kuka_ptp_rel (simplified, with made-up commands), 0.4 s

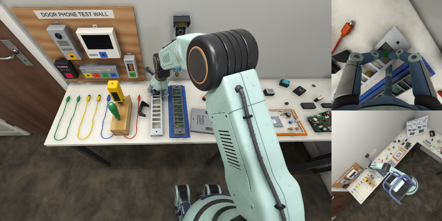R joints -21 44 82 3 35 92, 561 248 28, 15 15 -98, 29 -95 -10, 27, tips 0 -17 143, 12 7 142, -25 22 146. Torso joints 249. Base. Camera 42 208 682, 52 -1 -85, -1 -100 0

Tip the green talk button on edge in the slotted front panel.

PTP_REL {A1 0.05, A2 -0.60, A3 0.75, A4 0.49, A5 -0.61, A6 -0.63}
GRIP(11.8)
SET_thumb({thumb_x 0.0, thumb_y -0.9, thumb_z 1.4})
